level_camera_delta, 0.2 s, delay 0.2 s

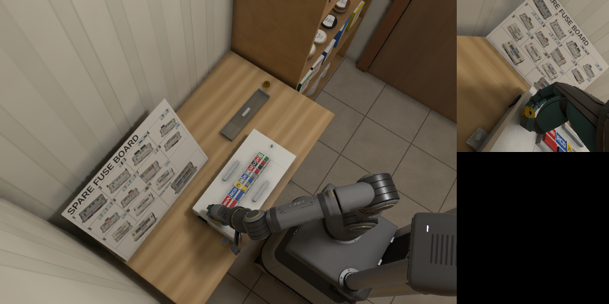R 0 1211 260, -4 100 2, -81 -4 58, 18, tips 13 23 104, 20 54 105, 6 54 105. Base. Camera 1290, 2 93 37, 100 -3 0

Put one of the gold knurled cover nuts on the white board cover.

R500500500500500500511t500493500i500507500m500507500
